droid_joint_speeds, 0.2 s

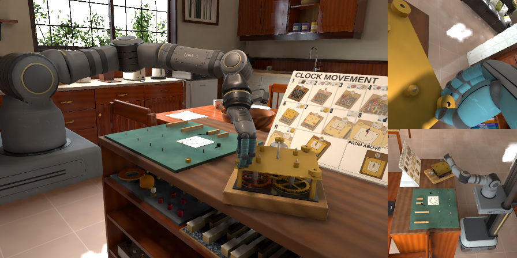R joints -9 78 -83 85 46 67 60, 369 -364 98, -2 7 -100, -61 -79 -4, 15, tips 12 23 104, 20 49 105, 6 52 106. Torso joints 593. Base. Camera -99 -719 323, 65 71 -26, 74 -67 1

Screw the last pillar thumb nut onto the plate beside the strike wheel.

[0.17, 0.07, -0.02, -0.29, -0.03, 0.35, 0.44, 0.99, 0.000, 0.000, 0.000, 0.000, 0.000, 0.000, 0.000, 0.000, 0.000, 0.000, 0.000, 0.000, 0.00]
